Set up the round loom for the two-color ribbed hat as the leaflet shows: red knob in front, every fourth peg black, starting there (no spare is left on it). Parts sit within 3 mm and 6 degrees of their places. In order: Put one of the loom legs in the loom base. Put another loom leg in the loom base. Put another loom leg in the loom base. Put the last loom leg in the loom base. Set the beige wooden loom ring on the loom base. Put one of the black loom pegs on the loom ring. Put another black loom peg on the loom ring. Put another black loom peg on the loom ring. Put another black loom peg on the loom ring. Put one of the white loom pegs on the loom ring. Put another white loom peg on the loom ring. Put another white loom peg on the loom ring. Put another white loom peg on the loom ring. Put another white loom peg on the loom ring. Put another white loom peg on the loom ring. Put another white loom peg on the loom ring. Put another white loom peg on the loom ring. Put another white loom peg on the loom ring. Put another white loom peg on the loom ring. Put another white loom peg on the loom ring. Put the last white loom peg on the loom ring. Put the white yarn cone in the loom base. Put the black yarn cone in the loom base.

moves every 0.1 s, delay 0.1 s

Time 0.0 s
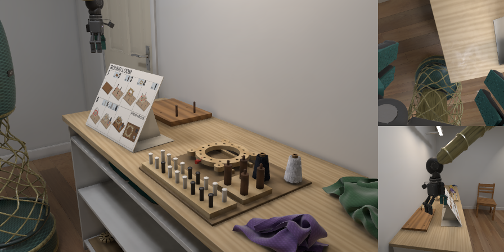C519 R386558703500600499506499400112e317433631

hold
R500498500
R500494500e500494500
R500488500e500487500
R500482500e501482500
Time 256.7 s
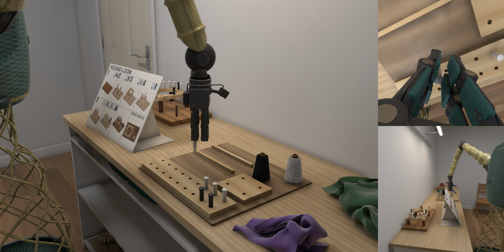C519 R508595506500600499489499401013e458428499

R502491555
R500490555
R498490555
R497491554
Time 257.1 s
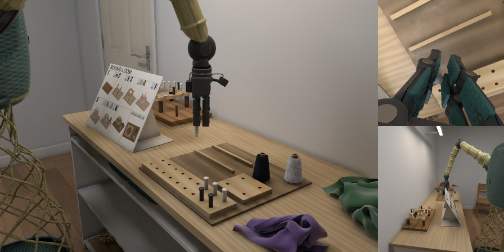C519 R509591531500600499489499401013e459425517

R496491554
R495491554
R493491554e492495533
R492491554e491495532
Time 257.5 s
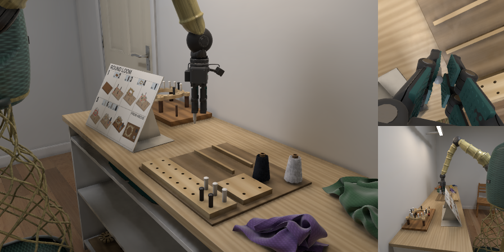C519 R507588555500600499489499401013e457423535

R491491553e490496534
R491491554e489496535
R491491554e488497534
R490491554e488498533
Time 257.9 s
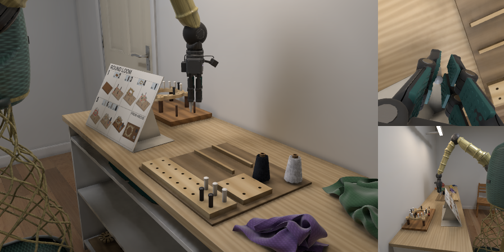C519 R504584578500600500489499401013e452421551

R489492553e487499532
R489491553e486499532
R488491553e485500531
R487491553e484500530
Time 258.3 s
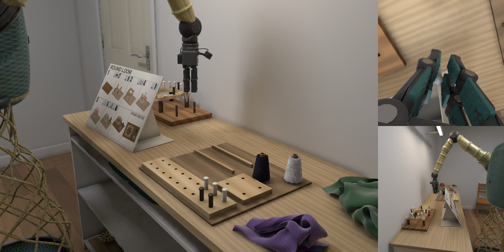C519 R500580602500600499489499401013e446421566

R485492552e483501530
R484491552e482501530
R482491552e481501529
R481492551e481501528
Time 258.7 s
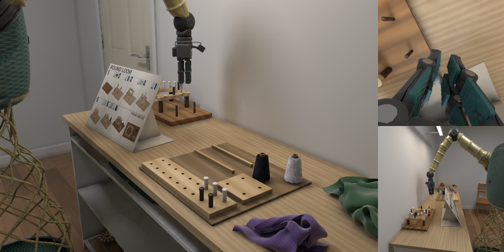C519 R493576625500600499489499401013e439421581

R478492549e480502527
R476491548e479501526
R474491547e477501525
R471492547e476501524
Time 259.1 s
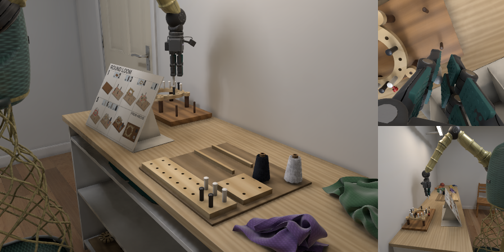C519 R483573647500600499489499401013e430422594

R470500543e479506525
R471510540e483511526
R478519529
R489523515
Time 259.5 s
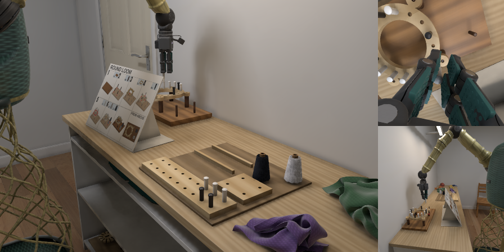C519 R471575665500600499489499401013e420425606

R496518505
R499508500
hold
hold
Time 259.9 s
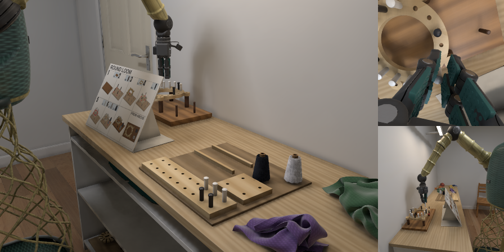C519 R469581667499600500489500401013e420430610

hold
R501511500
R501521499
R501523500
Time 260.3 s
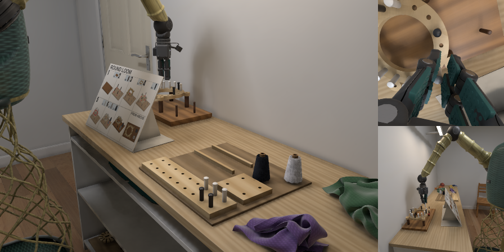C519 R469584667499600500489500401013e421431611

R500519500
R499514500
R499511500
R500509500
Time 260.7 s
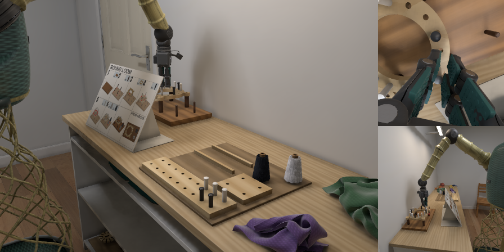C519 R469592667499600500489500401013e423437613

R500508500
R500505500
hold
R499500499500500499500
